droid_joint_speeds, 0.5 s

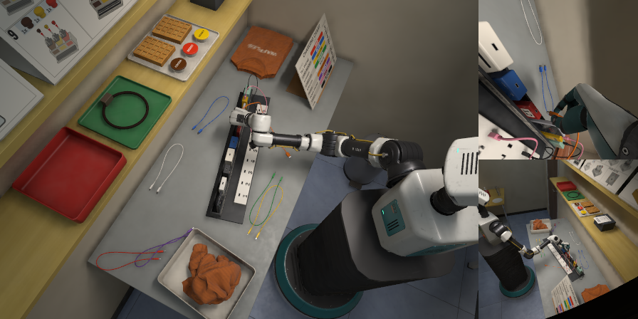R joints 15 36 83 -5 -67 4, 476 -593 156, -15 -57 -81, 96 -27 0, 0, tips 16 39 124, 16 57 125, 7 44 66, -10 42 59, -22 41 53. Torso joints 441. Base. Camera 562 215 1352, -5 -45 -89, -100 7 2

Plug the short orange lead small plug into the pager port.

[-0.03, -0.18, -0.17, -0.44, 0.20, 0.05, 1.00, 0.000, 0.011, -0.004, 0.002, -0.013, -0.004, 0.000, 0.000, -0.004, 0.000, 0.002, -0.004, 0.001, 0.002, -0.005, 0.000, 0.000, 0.000, 0.000]
